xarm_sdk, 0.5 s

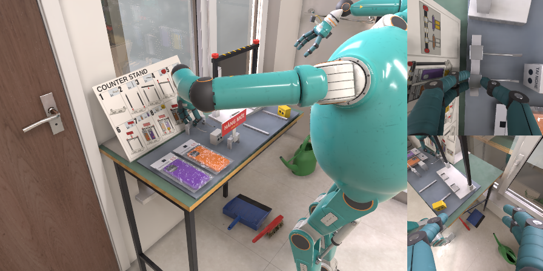R 384 -339 244, 48 47 -74, 70 -71 0, 100, tips 0 -59 146, 12 58 147, -12 58 147. L 563 234 59, 6 -21 -98, -100 1 -7, 18, tips 0 18 144, 12 -17 146, -12 -17 146. Base. Camera -206 1001 713, 56 -61 -55, -75 -66 -3
right.set_servo_cartesian([384.4, -338.7, 243.7, 179.7, -41.9, 45.0])
right.set_gripper_position(676)
right.move_thumb(0.0, -59.1, 145.7)
right.move_index(11.5, 58.4, 146.9)
right.move_middle(-11.5, 58.2, 147.1)
left.set_servo_cartesian([562.8, 233.5, 59.3, -176.1, -12.2, -91.3])
left.set_gripper_position(118)
left.move_thumb(0.0, 17.6, 144.0)
left.move_index(11.5, -17.1, 146.2)
left.move_middle(-11.5, -16.9, 146.1)
base.move(0.0, 0.0, 0.0)

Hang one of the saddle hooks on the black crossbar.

right.set_servo_cartesian([384.7, -338.6, 243.7, 179.7, -41.9, 45.0])
right.set_gripper_position(679)
right.move_thumb(0.0, -58.6, 145.9)
right.move_index(11.5, 58.3, 146.8)
right.move_middle(-11.5, 58.6, 147.0)
left.set_servo_cartesian([558.4, 230.6, 96.5, -176.2, -12.2, -91.8])
left.set_gripper_position(19)
left.move_thumb(0.0, 7.0, 141.1)
left.move_index(11.5, -7.4, 143.5)
left.move_middle(-11.5, -7.3, 143.5)
base.move(-0.1, -0.1, 0.0)
